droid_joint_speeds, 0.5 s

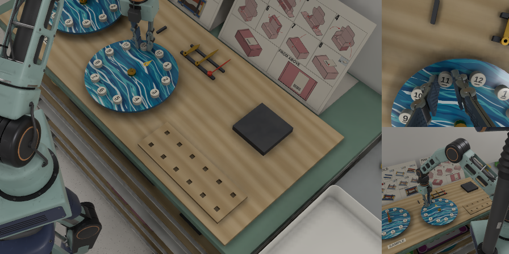R joints -51 49 -7 84 6 48 -9, 427 412 66, 0 -1 -100, 78 -63 1, 24. Torso joints 428. Base. Camera 187 -651 1192, 20 53 -83, 94 -35 0

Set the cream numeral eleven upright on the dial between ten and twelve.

[0.00, 0.00, 0.00, -0.01, 0.00, 0.01, 0.01, 0.72, 0.001, 0.000, 0.000, 0.000]
